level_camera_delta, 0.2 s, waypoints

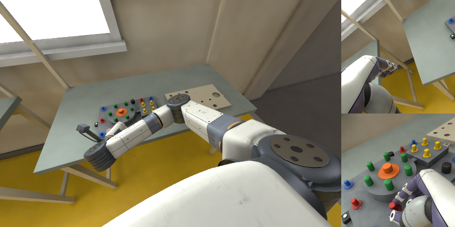R -283 486 308, -61 66 45, 60 1 80, 2, tips 15 33 125, 16 57 126, 7 43 68, -10 42 60, -21 40 54. L -504 217 19, 0 100 0, 47 0 -88, 96, tips 15 12 123, 21 -106 124, 4 -106 125, -13 -107 122, -28 -104 102. Base. Head -28 50. Camera 542, 0 77 64, 100 0 0

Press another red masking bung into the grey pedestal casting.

R500508500500499502498t501507498i501492497m500501500r500500500l500500500 L500500500 B500500500 E500500
